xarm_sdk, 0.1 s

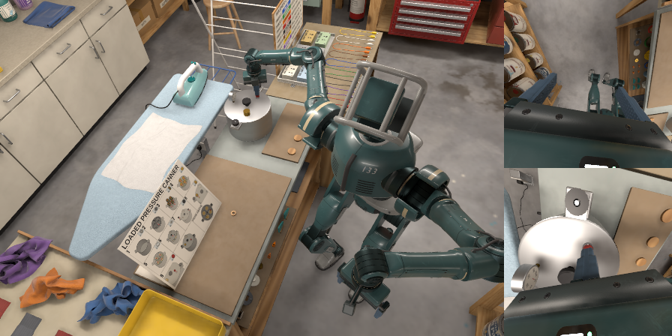R -54 -723 181, 0 1 -100, -76 65 1, 0. L 440 287 423, -1 0 -100, 0 -100 0, 110. Base. Camera 773 409 1409, -33 -51 -79, -76 65 -11
right.set_servo_cartesian([-53.9, -723.1, 181.0, 179.5, 0.3, -130.3])
right.set_gripper_position(0)
left.set_servo_cartesian([440.0, 287.1, 422.6, 179.9, 0.3, 0.0])
left.set_gripper_position(850)
base.move(0.0, 0.0, 0.0)

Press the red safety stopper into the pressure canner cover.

right.set_servo_cartesian([-53.8, -722.8, 183.4, 179.5, 0.3, -130.3])
right.set_gripper_position(247)
left.set_servo_cartesian([440.1, 288.3, 422.4, 179.8, 0.3, 0.0])
base.move(-0.1, 0.1, 0.0)
